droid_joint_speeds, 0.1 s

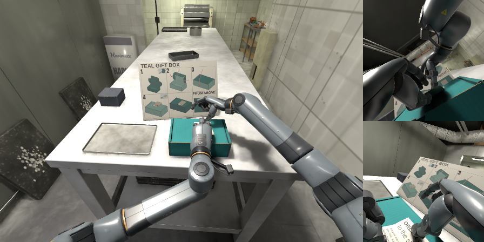R joints 52 36 -35 74 90 -42 -10, 736 -50 116, 8 58 -81, 76 49 42, 43, tips 17 7 123, 27 87 125, 6 44 75, -13 40 67. L joints 30 14 -56 90 -59 -61 91, 622 -66 116, 83 -7 -56, -56 -4 -83, 18, tips 17 -27 123, 25 -62 124, 6 -62 124, -13 -40 65. Torso joints 715. Base. Head 3 38. Camera 134 4 543, 79 4 -61, 5 -100 0

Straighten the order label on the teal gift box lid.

[-0.01, 0.01, 0.00, 0.03, 0.00, 0.00, 0.01, 0.49, 0.000, 0.000, 0.000, 0.000, 0.000, 0.000, 0.000, 0.000, 0.000, 0.000, 0.000, 0.000, -0.01, -0.01, -0.01, 0.03, -0.01, -0.02, -0.02, 0.80, 0.000, 0.000, 0.000, 0.000, 0.000, 0.000, 0.000, 0.000, 0.000, 0.000, 0.000, 0.000, 0.000, 0.000, 0.000, 0.00, 0.00, 0.00]
